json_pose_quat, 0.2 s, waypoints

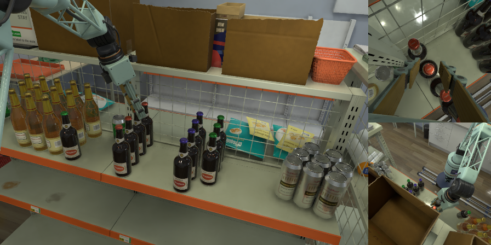R 823 -346 1188, 12 -32 -94, -94 -34 0, 51. Base. Camera -146 -315 1668, 85 -20 -49, -21 -98 4
{"arm": {"position": [0.823, -0.346, 1.188], "rotation": [0.100, 0.806, -0.566, 0.144], "gripper": 0.051}, "base": [0.000, 0.000, 0.000]}

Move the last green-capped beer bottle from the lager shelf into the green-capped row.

{"arm": {"position": [0.823, -0.346, 1.216], "rotation": [0.099, 0.815, -0.553, 0.144]}}
